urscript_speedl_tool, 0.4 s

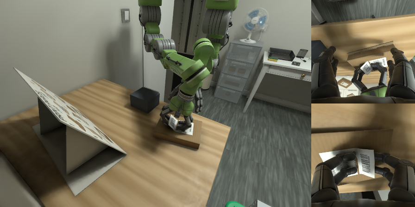R 93 434 471, -18 98 6, -92 -19 34, 31, tips 18 -23 130, 18 24 130, -18 31 130, -18 -23 129. L 154 391 580, -23 94 -26, 76 0 -65, 126, tips 18 74 147, 18 -74 146, -18 -74 147, -18 74 147. Base. Camera 468, 2 56 83, 100 -3 0

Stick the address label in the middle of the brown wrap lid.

speedl(in_tool([0.004, 0.015, 0.001, 0.03, 0.00, -0.01]), a=5) # right
rq_move(165) # right
set_thumb([0.000, -0.015, 0.002]) # right
set_index([0.000, 0.005, 0.000]) # right
set_middle([0.000, -0.013, 0.000]) # right
set_ring([0.000, -0.015, 0.001]) # right
speedl(in_tool([0.000, 0.000, 0.000, 0.00, 0.00, 0.00]), a=5) # left
rq_move(0) # left
set_thumb([0.000, 0.000, 0.000]) # left
set_index([0.000, 0.000, 0.000]) # left
set_middle([0.000, 0.000, 0.000]) # left
set_ring([0.000, 0.000, 0.000]) # left
set_base([0.000, 0.000, 0.000])
